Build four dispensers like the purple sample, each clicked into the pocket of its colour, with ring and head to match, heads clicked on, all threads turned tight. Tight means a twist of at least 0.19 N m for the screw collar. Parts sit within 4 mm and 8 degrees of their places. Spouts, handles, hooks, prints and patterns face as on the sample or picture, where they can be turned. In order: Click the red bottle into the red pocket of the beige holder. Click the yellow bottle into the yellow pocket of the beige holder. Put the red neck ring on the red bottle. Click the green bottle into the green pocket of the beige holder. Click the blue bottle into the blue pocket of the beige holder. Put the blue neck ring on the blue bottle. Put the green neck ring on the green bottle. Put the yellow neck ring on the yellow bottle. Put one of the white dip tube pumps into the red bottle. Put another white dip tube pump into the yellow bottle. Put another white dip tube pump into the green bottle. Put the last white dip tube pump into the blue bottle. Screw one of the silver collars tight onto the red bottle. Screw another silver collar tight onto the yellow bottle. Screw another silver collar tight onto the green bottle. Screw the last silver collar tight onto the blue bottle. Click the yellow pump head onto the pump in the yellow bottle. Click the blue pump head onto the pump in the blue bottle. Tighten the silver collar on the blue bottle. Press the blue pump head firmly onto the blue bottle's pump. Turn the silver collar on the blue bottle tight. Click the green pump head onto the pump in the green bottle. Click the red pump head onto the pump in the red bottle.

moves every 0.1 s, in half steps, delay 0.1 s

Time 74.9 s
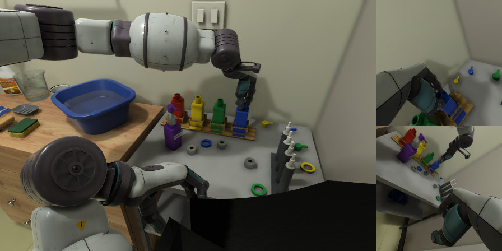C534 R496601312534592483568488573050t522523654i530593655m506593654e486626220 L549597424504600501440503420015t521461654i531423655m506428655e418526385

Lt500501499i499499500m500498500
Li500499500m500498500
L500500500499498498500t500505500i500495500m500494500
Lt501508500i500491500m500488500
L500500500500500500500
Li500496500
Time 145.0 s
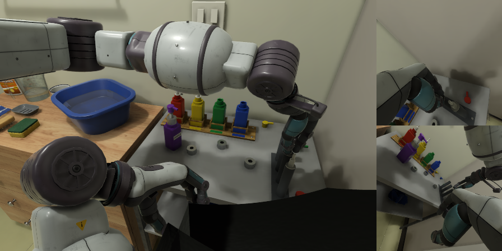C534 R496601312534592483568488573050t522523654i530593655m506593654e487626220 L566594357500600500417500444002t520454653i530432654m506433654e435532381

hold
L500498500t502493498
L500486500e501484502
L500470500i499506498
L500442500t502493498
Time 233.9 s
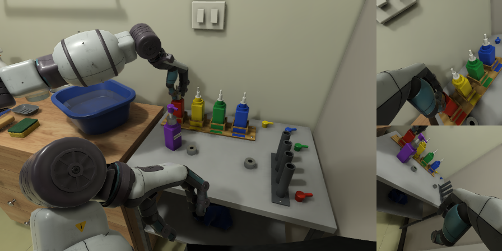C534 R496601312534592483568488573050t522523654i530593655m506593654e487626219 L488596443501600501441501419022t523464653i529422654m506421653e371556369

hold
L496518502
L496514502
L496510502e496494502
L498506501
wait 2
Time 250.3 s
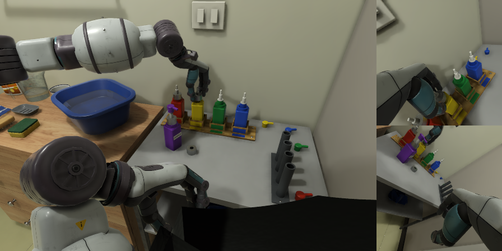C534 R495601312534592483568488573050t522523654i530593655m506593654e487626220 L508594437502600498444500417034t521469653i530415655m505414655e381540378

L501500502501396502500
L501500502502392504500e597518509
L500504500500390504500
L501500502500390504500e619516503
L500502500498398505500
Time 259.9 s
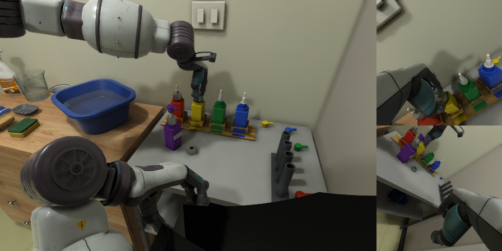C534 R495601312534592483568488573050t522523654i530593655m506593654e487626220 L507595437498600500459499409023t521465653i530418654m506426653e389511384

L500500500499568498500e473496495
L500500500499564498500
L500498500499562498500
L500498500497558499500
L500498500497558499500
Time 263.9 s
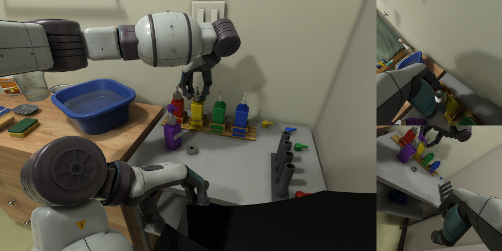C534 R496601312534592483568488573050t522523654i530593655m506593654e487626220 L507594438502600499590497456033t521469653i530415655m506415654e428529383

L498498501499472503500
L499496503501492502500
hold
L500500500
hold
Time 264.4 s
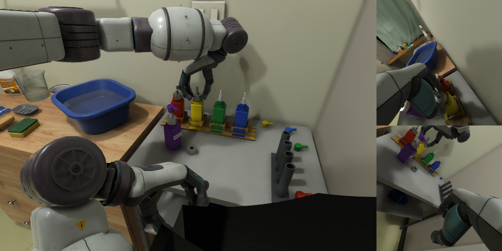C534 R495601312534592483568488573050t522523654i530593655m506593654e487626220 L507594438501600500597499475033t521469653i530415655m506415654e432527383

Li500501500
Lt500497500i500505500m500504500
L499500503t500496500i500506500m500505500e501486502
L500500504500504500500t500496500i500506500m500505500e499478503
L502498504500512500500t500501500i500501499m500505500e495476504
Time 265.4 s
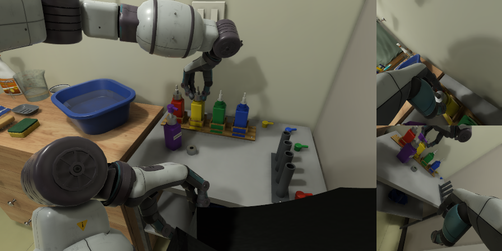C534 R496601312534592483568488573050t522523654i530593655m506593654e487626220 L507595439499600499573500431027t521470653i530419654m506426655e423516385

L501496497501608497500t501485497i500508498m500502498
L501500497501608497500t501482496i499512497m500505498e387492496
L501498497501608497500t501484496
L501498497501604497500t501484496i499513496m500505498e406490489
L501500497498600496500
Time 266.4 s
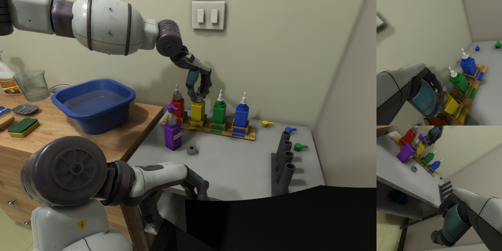C534 R496601312534592483568488573050t522523654i530593655m506593654e487626220 L508595437498600500423498436022t520466653i530419654m506427654e384510384

L499498498498560496500
L499498498497558499500
L501498497498558501500e513554498
L501498497498564501500e522580496
L500498496500570500500e538594495
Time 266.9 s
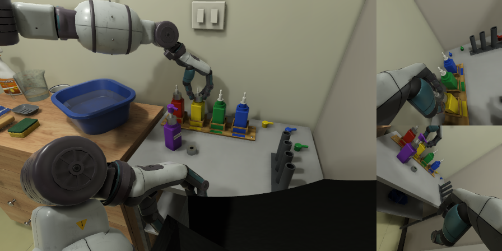C534 R496601312534592483568488573050t522523654i530593655m506593654e487626220 L508595437499600501401499484022t520466653i530419655m506427654e384516383

L498498496500572500500e554582497
L498500496498574501500
L500500496498566501500
L501498497499540503500
L501498497t504483496
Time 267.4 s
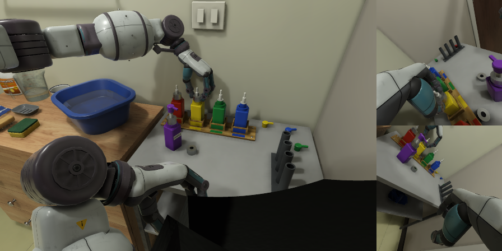C534 R496601312534592483568488573050t522523654i530593655m506593654e487626220 L508595437500600501410500544022t520466653i530420655m506427654e400533383

hold
hold
L499498498500500500500
hold
hold
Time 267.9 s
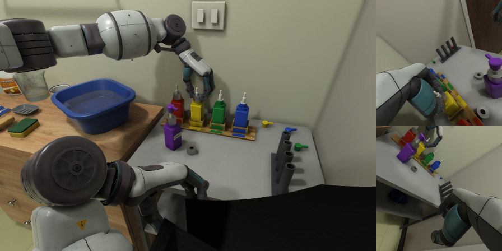C534 R496601312534592483568488573050t522523654i530593655m506593654e487626220 L508595437500600500411500546022t520466653i530420655m506427654e400533383

hold
Lt503487497i499509497m500502499
L501500497501496502500t501496499i500503499m500501500
L501500497501490502500t500501500i500499500m500499500
L499498498501480502500
L500500500500456500500i500499500m500499500
L499500503500432500500t501500500i500499500m500498500e431476495
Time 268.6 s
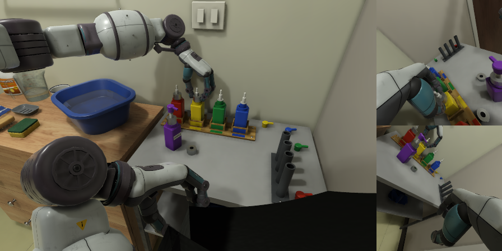C534 R496601312534592483568488573050t522523654i530593655m506593654e487626220 L508595437499600501407499536026t519469653i530419655m506426654e398533383

L498500501500422500500t500502500i500497500m500497500
L498496501501426497500t501504500i500495500m500493500
L500500500501432497500t502504500i500495500m500490500e454470495
L501500502501434497500t501501500i500498500
L501498502502436499500t501498500i500501500e481458502
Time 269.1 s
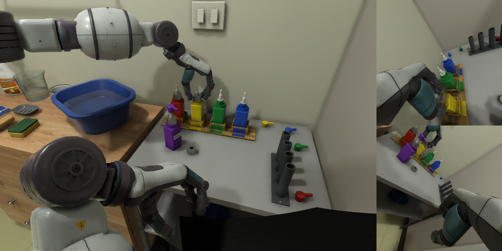C534 R495601312534592483568488573050t522523654i530593655m506593654e487626219 L508595437499600500403499474036t521472653i530413655m506418654e384527382

L500502500500436500500t500497500
L500498500500438500500
L500500500500434500500
L501500502502428499500e518500505
L501500502502422499500
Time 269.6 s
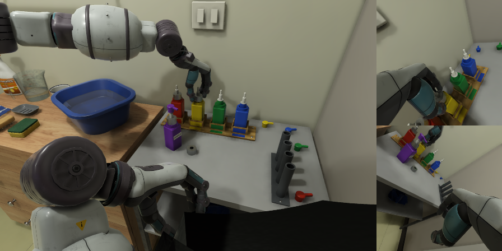C534 R495601312534592483568488573050t522523654i530593655m506593654e487626220 L508595437500600498439498421034t521469653i530415655m506415654e383521382

L501500502503412501500
L499500503501400502500e574510511
L501502502501392502500
L502500504501388502500e608512508
L501502502500386504500
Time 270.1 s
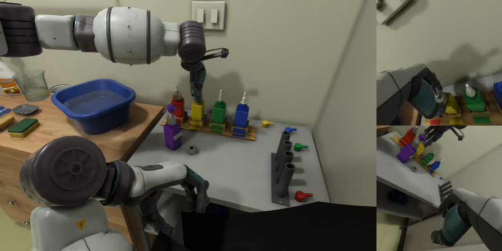C534 R496601312534592483568488573050t522523654i530593655m506593654e487626220 L507595438502600499512498401034t521469653i530415655m506415654e395524384

L499498503500384504500e623522499
L497504499498392505500e616518493
L499504498498406505500e604484495
L500498500500432504500e576464497
L500498500500466504500
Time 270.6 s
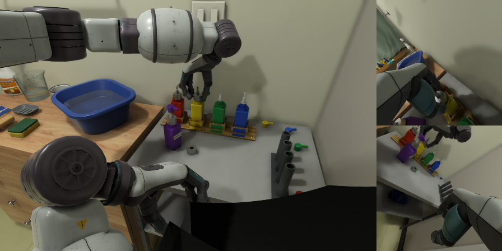C534 R496601312534592483568488573050t522523654i530593655m506593654e487626220 L507595438501600500589499454034t521469653i530415655m506415654e426525384

L497498499499490503500
hold
hold
hold
hold
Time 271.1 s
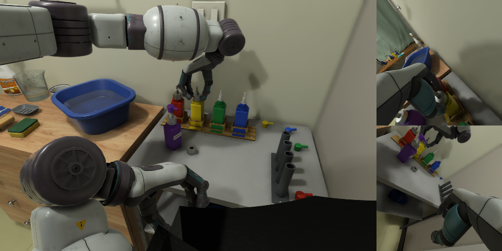C534 R495601312534592483568488573050t522523654i530593655m506593654e487626220 L507595438500600500591499458034t521469653i530415655m506415654e428524384

hold
L500500500
Lt500498500i500502500m500501500
L504500503t500495500i500505500m500504500e502490499
L504500503500502500500e503482501
L504500503500508500500t500495500i500505500m500504500e496478502
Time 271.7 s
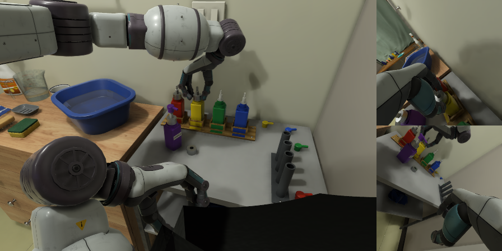C534 R496601312534592483568488573050t522523654i530593655m506593654e487626220 L507595438500600500590500457029t521467653i530417655m506418654e429522384

L501500502500520500500t500501500i500499500m500504501e482476504
L500500500500552500500i500499500m500504501
L502500499500582500500m500505500e423470510
L499498498501602497500m500506500
L499498498501612497500t501494499i500504499m500502499
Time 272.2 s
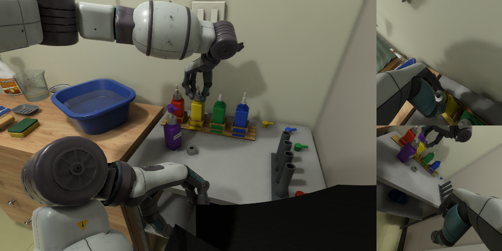C534 R496601312534592483568488573050t522523654i530593655m506593654e487626220 L508595439499600499564500424028t521468654i530417655m506423655e421517385

L500500496501616497500t501487497i500509498m500502498
L501498497501614497500t502481496i499513497m500503498
L501498497501610497500t501482495e397490489
L501498497499604498500i499514496m500503499
L501496497498592496500i500515496m500503499e438488490
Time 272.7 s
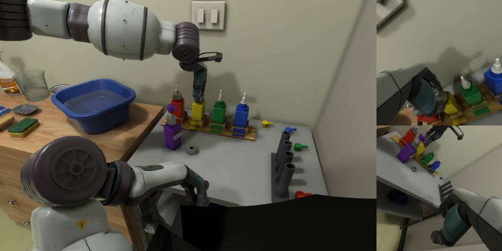C534 R495601312534592483568488573050t522523654i530593655m506593654e487626219 L508595437498600500462499407021t521463653i530417655m506426653e390513384

L499498498498578496500
L499498498498570496500
L501498497498566496500
L500498500499562498500e493502499
L501498502499560498500
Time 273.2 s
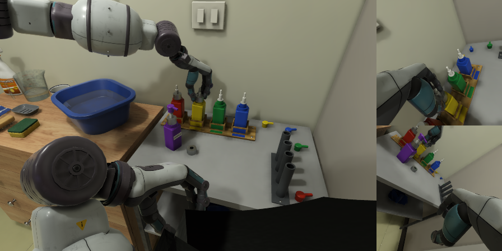C534 R496601312534592483568488573050t522523654i530593655m506593654e487626220 L508595437499600500415499447021t521464653i530418655m505427653e383512383

L501498502499560498500
L500498500499562498500
L499498498497564499500e523570498
L500498500498566501500e536586496
L500502500498568501500e553588495
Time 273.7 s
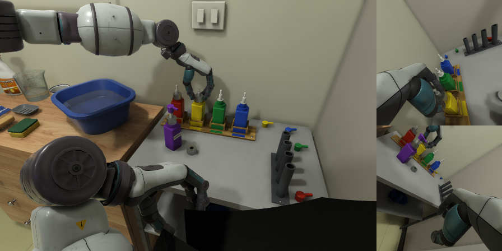C534 R496601312534592483568488573050t522523654i530593655m506593654e487626220 L508595437500600500400500495021t521464653i530418655m505427653e385521383

L500502500500574500500
L499502498500570500500
L502500499501546502500
L502500499499518503500
hold
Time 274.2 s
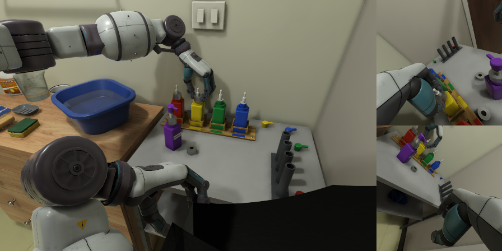C534 R496601312534592483568488573050t522523654i530593655m506593654e487626220 L508595437500600500411500545021t521464653i530418655m505427653e400533383

hold
hold
L500500500
Lt501491498i499508498m500502499
Lt500499500i500501500m500501500
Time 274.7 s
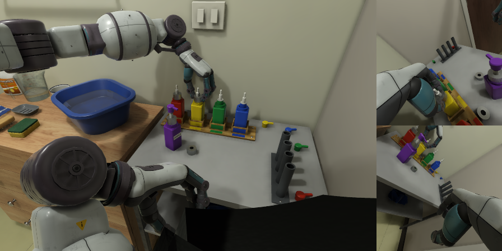C534 R496601312534592483568488573050t522523654i530593655m506593654e487626219 L508595437500600500411500545021t521464653i530418655m505427653e401533383

L500500500500496500500t500501500i500499500m500499500
L500500500500490500500
L500500500500472500500t500500499i500499500m500498500
L498500501500444500500t500501500i500499500m500498500
L498498501500426500500t500504500i500496500m500495500
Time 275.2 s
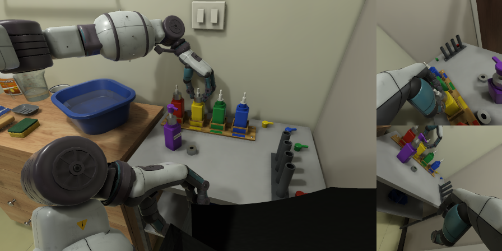C534 R496601312534592483568488573050t522523654i530593655m506593654e487626220 L508595437499600500405499532025t520466653i530416655m505425653e398533383

L497498499500424500500i500495500m500496500
L499498498501428497500i500497500e442472494
L500500500501430497500t501500500i500501500
L500500500502432499500e469488495
L500500500500432500500
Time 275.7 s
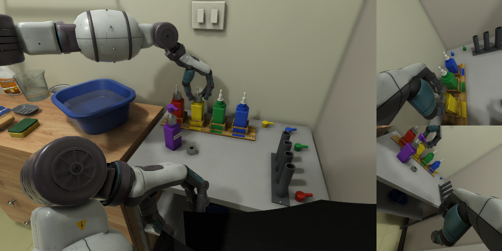C534 R496601312534592483568488573050t522523654i530593655m506593654e487626220 L508595437499600499405499468032t521469653i530412655m505421654e383529381

L501500502502430499500t500499500m500499500
L501498502502428499500
L500500500502428499500
L501502502500420500500i500501499m500497500
L499502503501410502500m500496500e551510509
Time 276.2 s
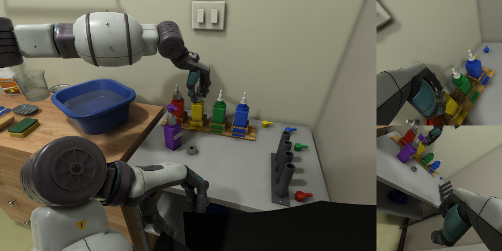C534 R495601312534592483568488573050t522523654i530593655m506593654e487626220 L508595437500600499449499414031t521468653i530414655m505419654e384531381

L499500503501402502500m500496501
L501500502501398502500t500501500e585512511
L501500502499396503500
L499500503500396504500e611516505
L498502501500396504500
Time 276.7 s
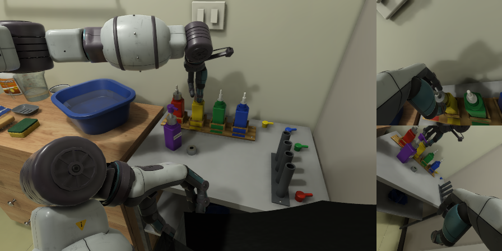C534 R496601312534592483568488573050t522523654i530593655m506593654e487626220 L507595438502600499536498407034t521469653i530415654m505416655e404535383

L498502501500396504500e615512496
L499504498498400505500e607482498
L500500500498412505500e593454500
L500496500500436504500e569454501
L498496501499466503500
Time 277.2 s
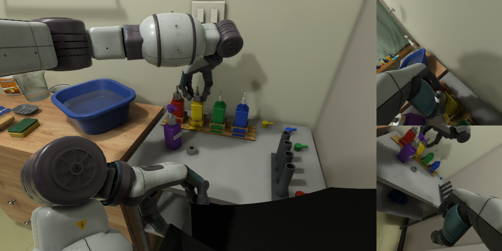C534 R496601312534592483568488573050t522523654i530593655m506593654e487626220 L507595438502600500590498456034t521469653i530415654m505416655e425532383

hold
hold
hold
hold
Lt501499500m501502500e499490503
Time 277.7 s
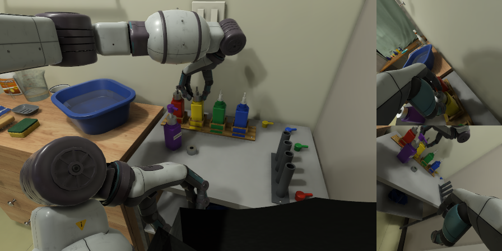C534 R496601312534592483568488573050t522523654i530593655m506593654e487626220 L507595438501600499594499465034t521469653i530415654m505416655e429530383

L499500503500502500500t501496500i500503500m501505500
L499500503500508500500e493480503
L501500502500518500500t500500501i500504500m500505500e485470505
L500498500502540499500t500502500i500504500m500505500e466450512
L501500497500562500500m500505500e444452513
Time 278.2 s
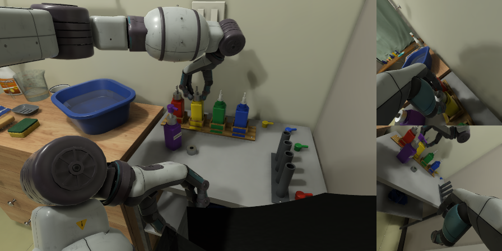C534 R496601312534592483568488573050t522523654i530593655m506593654e487626219 L507595439501600500587499451028t521469654i530418654m506422655e426523384

L501498497500578500500i500501501m500505500
L501500497500584500500i500498500m500506500e419474507
L500498500501578497500t500495499i499502499m500501499
L502498499501570497500t501486497i499508497m500502498e423496501
L501500497499562498500t502479495i499513496m500504497
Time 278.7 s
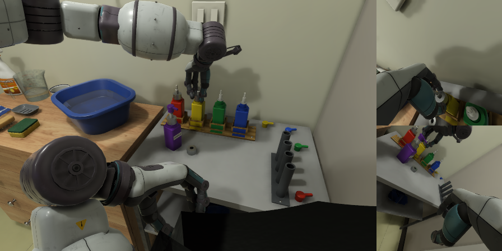C534 R496601312534592483568488573050t522523654i530593655m506593654e487626220 L507595438500600500538500407024t522468653i530419654m506427654e408517386

L502500499499558498500t501478494i500514496m500506497
L502498499501556497500t501480495
L500498500501556497500t501480495i500515496e445492495
L501498497499556498500
L502498499499556498500
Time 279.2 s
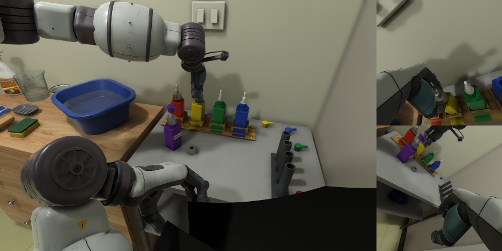C534 R496601312534592483568488573050t522523654i530593655m506593654e487626220 L507595438499600500493500400021t521465653i530419654m506428653e397516385

L502500499499556498500e455494493
L500498500499556498500
L502498499499556498500
L502500499499556498500e471494494
L502500499499556498500
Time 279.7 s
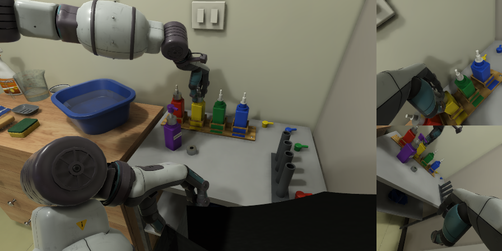C534 R496601312534592483568488573050t522523654i530593655m506593654e487626220 L508595437499600500442499419021t521465653i530420654m506429653e385514383

L499500498499556498500
L499500498497556499500
L500500500497556499500
L502500499499556498500e503510501
L501500497499556498500t502480494i499516495m500504499
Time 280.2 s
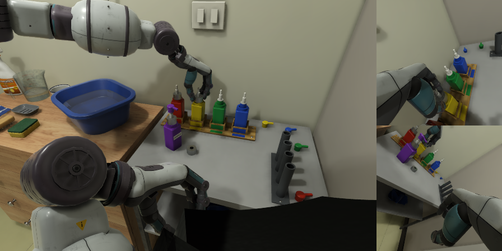C534 R496601312534592483568488573050t522523654i530593655m506593654e487626220 L508595437499600500410499457021t521465653i530420654m506429653e383515383

L501500497500556500500
L499500498500556500500
L499500498500556500500
L499500498498556501500e539526503
L502500499499556503500
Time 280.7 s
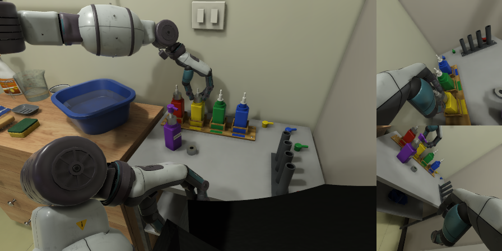C534 R495601312534592483568488573050t522523654i530593655m506593654e487626220 L508595437500600500400500505021t521465653i529419654m505429653e388523383

L502500499501552502500
L501502497500534500500
L499500498
hold
hold
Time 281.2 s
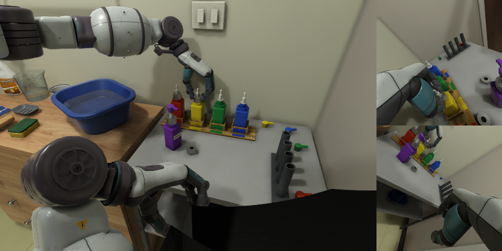C534 R496601312534592483568488573050t522523654i530593655m506593654e487626219 L508595437500600500405500530021t521465653i529419654m505429653e395526384

L500500500
Lt502485496i500512497m501502499
Lt501495499i500504499m500501500
Lt500501500i500499500m500499500
L500500500500494500500
L500500500500484500500i500499500m500499500
L498500501500460500500t500501500i500499500m500499500e464474499
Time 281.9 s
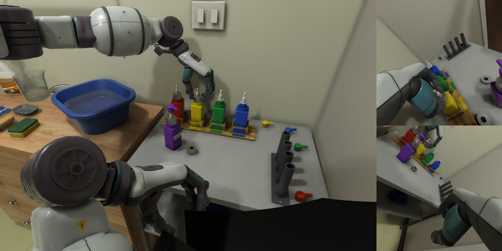C534 R496601312534592483568488573050t522523654i530593655m506593654e487626219 L508595437500600500404500527024t521468653i530418654m505427653e394525384

L498500501500438500500t500502500i500497500m500497500e453452500
L498498501500432500500t500504500i500496500m500495500
L499498498500436500500m500496500
L500500500499442498500t501501500i500499500m500498500
L501500502501444497500t501499500i500501500
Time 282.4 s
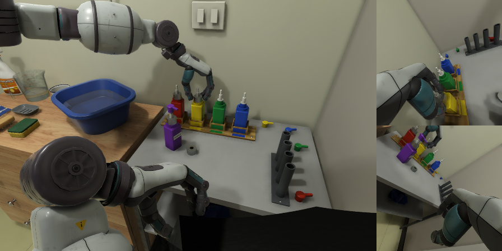C534 R495601312534592483568488573050t522523654i530593655m506593654e487626220 L508595437499600499403499476032t520471653i530414655m505423654e384514383

L499500503502442499500t500498500i500502500e488478499
L500500500500442500500i500502500e492512497
L500500500500442500500t500499500e494544496
L499500503501436502500m500501500e499568494
L499502503501422502500e514594493
